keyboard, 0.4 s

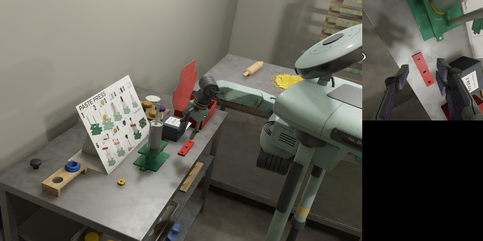R 128 743 1319, -20 97 14, -68 -24 70, 53. Base. Camera 1654, 6 46 88, 99 -13 0

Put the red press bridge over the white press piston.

> d7 f41 w33 k4 q13 l8
